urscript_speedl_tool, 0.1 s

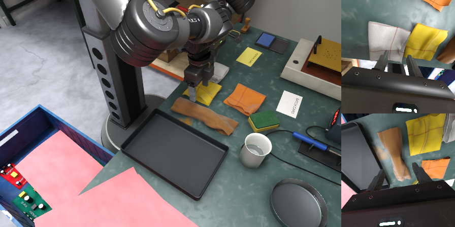R 100 609 573, 9 100 -4, 56 -2 82, 75. L 168 665 788, -5 100 -8, -57 -10 -82, 48. Base. Camera 741, 0 79 61, 100 0 0

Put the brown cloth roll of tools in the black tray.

speedl(in_tool([-0.025, -0.005, 0.047, 0.05, 0.00, 0.00]), a=5) # right
rq_move(82) # right
speedl(in_tool([-0.003, -0.112, -0.055, 0.04, -0.01, -0.01]), a=5) # left
rq_move(151) # left
set_base([0.000, 0.000, 0.00])
